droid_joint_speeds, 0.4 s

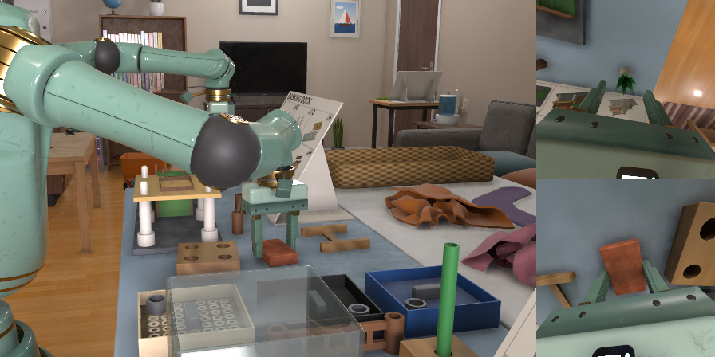R joints 76 50 -74 103 -142 107 115, 508 -256 17, 0 0 -100, -99 14 0, 55. L joints 109 31 -101 64 129 -102 44, 642 253 126, 0 0 -100, 34 94 0, 66. Torso joints 222. Base. Camera -1 -1081 360, 50 84 -21, 86 -51 0

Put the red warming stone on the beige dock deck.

[0.34, 0.06, 0.03, 0.14, 0.10, 0.36, -0.11, 0.59, 0.00, 0.00, 0.00, 0.00, 0.00, 0.00, 0.00, 0.40, 0.000, 0.000, 0.000, 0.000]
